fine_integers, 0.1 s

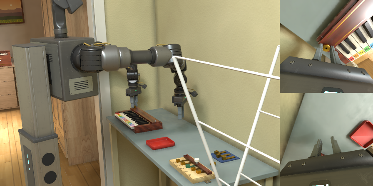R 616 -205 107, 0 0 -100, -84 -54 0, 30. L 660 303 68, 0 0 -100, -96 -26 0, 24. Base. Camera -664 -1612 677, 57 79 -22, 80 -59 -5
61599,-20458,10654,-27557,15054,13,2993,66004,30339,6772,24939,-19030,26,2442,0,0,0

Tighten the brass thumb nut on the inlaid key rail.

61645,-20425,10638,-27561,15057,18,2993,65991,30427,6758,19069,-24943,-70,0,2,0,-3
